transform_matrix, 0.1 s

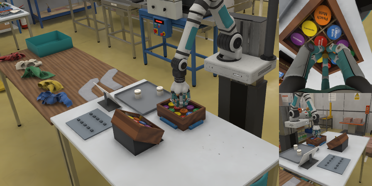R 445 -51 93, 0 -1 -100, 11 99 -1, 19, tips 0 -18 145, 16 -5 146, 10 14 145, -11 14 145, -17 -5 146. Base. Camera 1601 1039 1044, -55 -69 -48, -74 66 -10
matrix: -0.994 0.108 0.001 0.445 0.108 0.994 -0.010 -0.051 -0.002 -0.010 -1.000 0.093; gripper: 0.019; thumb: 0.000 -0.018 0.145; index: 0.016 -0.005 0.146; middle: 0.010 0.014 0.145; ring: -0.011 0.014 0.145; little: -0.017 -0.005 0.146
base: 0.000 0.000 0.000

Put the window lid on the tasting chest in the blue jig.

gripper: 0.024; thumb: 0.000 -0.020 0.145; index: 0.020 -0.006 0.146; middle: 0.012 0.017 0.145; ring: -0.012 0.015 0.146; little: -0.020 -0.006 0.146
